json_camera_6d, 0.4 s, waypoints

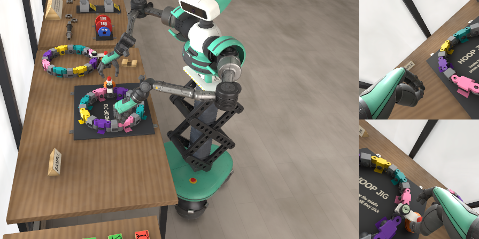R -376 -240 1972, -6 78 62, -98 8 -20, 54, tips 15 12 124, 24 81 125, 6 82 125, -10 40 66, -21 39 60. L -253 3 1648, -8 79 61, 99 -2 16, 0, tips 16 -44 122, 24 -53 126, 5 -49 125, -10 -41 60, -22 -40 55. Base. Camera 1187, 8 -78 -62
{"right": {"position": [-0.376, -0.240, 1.972], "rotation": [0.202, 0.617, -0.761, -0.977, 0.078, -0.197], "gripper": 0.054, "thumb": [0.015, 0.012, 0.124], "index": [0.024, 0.081, 0.125], "middle": [0.006, 0.082, 0.125], "ring": [-0.010, 0.040, 0.066], "little": [-0.021, 0.039, 0.060]}, "left": {"position": [-0.253, 0.003, 1.648], "rotation": [-0.143, -0.613, 0.777, 0.986, -0.023, 0.163], "gripper": 0.000, "thumb": [0.016, -0.044, 0.122], "index": [0.024, -0.053, 0.126], "middle": [0.005, -0.049, 0.125], "ring": [-0.010, -0.041, 0.060], "little": [-0.022, -0.040, 0.055]}, "base": [0.000, 0.000, 0.000]}

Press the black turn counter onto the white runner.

{"right": {"position": [-0.375, -0.237, 1.970], "rotation": [0.209, 0.611, -0.764, -0.976, 0.082, -0.201], "gripper": 0.054, "thumb": [0.015, 0.012, 0.124], "index": [0.024, 0.081, 0.125], "middle": [0.006, 0.082, 0.125], "ring": [-0.010, 0.040, 0.066], "little": [-0.021, 0.039, 0.060]}, "left": {"position": [-0.253, 0.003, 1.648], "rotation": [-0.143, -0.613, 0.777, 0.986, -0.023, 0.163], "gripper": 0.000, "thumb": [0.015, -0.044, 0.122], "index": [0.023, -0.052, 0.125], "middle": [0.004, -0.049, 0.125], "ring": [-0.010, -0.041, 0.060], "little": [-0.021, -0.041, 0.054]}, "base": [0.000, 0.000, 0.000]}
